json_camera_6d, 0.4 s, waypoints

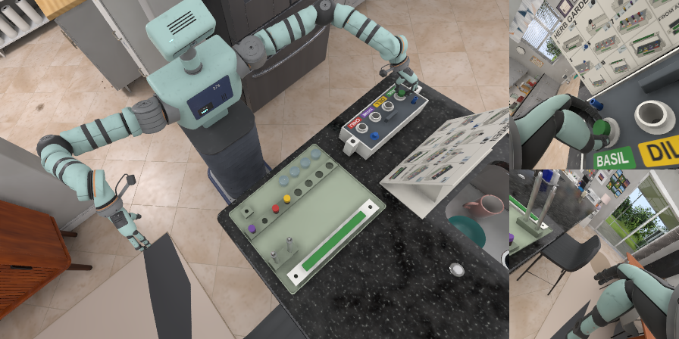R -335 184 759, 13 42 90, 44 79 -43, 81, tips 13 -10 103, 18 89 104, 3 90 105. L 606 -320 1041, 13 44 89, -89 -35 31, 22, tips 13 -22 105, 21 -57 105, 6 -56 105. Base. Camera 1904, -13 -42 -90
{"right": {"position": [-0.335, 0.184, 0.759], "rotation": [0.890, -0.450, 0.077, 0.436, 0.788, -0.434], "gripper": 0.081, "thumb": [0.013, -0.010, 0.103], "index": [0.018, 0.089, 0.104], "middle": [0.003, 0.090, 0.105]}, "left": {"position": [0.606, -0.320, 1.041], "rotation": [-0.446, 0.825, -0.346, -0.885, -0.349, 0.308], "gripper": 0.022, "thumb": [0.013, -0.022, 0.105], "index": [0.021, -0.057, 0.105], "middle": [0.006, -0.056, 0.105]}, "base": [0.000, 0.000, 0.000]}

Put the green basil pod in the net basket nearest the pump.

{"right": {"position": [-0.335, 0.184, 0.759], "rotation": [0.890, -0.450, 0.076, 0.436, 0.788, -0.434], "gripper": 0.081, "thumb": [0.013, -0.010, 0.103], "index": [0.018, 0.089, 0.104], "middle": [0.003, 0.090, 0.105]}, "left": {"position": [0.596, -0.327, 1.012], "rotation": [-0.463, 0.819, -0.338, -0.875, -0.363, 0.319], "gripper": 0.037, "thumb": [0.013, -0.013, 0.105], "index": [0.021, -0.066, 0.105], "middle": [0.006, -0.064, 0.105]}, "base": [0.000, 0.000, 0.000]}
